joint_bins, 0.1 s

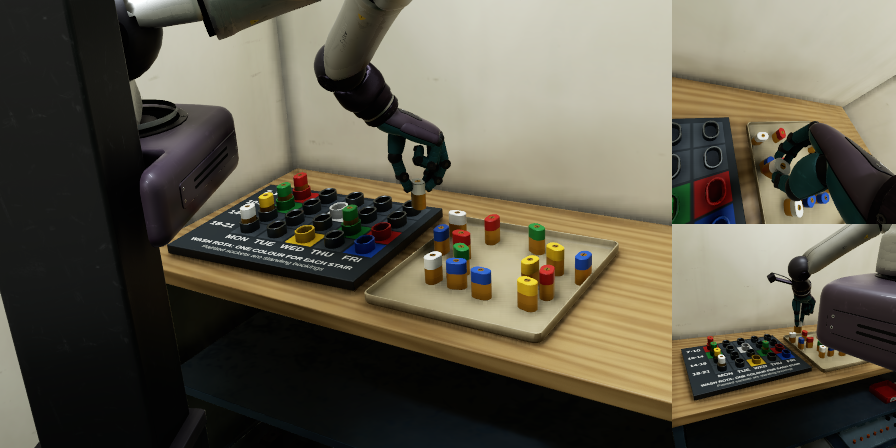R joints 69 78 56 106 53 -65 -62, 487 -268 127, 0 0 -100, 42 -91 0, 15, tips 15 31 124, 24 61 126, 6 61 125, -10 43 56, -22 42 51. Torso joints 913. Camera -842 -457 629, 90 22 -39, 20 -98 -9

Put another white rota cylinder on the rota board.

116 132 133 120 137 113 139 0 128 128 128 128 128 128 128 129 128 128 128 128 128 128 128 128
